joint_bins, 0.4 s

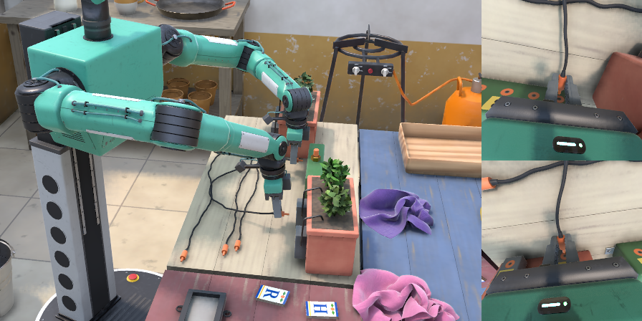R joints 97 1 -120 87 -88 57 -118, 571 89 55, 12 6 -99, -39 92 0, 13. L joints 36 68 -48 115 70 -89 60, 477 394 48, 0 0 -100, -35 94 0, 13. Torso joints 660. Base. Camera 1200 -1263 1066, -42 76 -50, 87 49 1

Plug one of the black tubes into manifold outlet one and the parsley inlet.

126 127 128 124 128 128 125 0 128 126 127 125 126 128 126 0 128 128 128 128
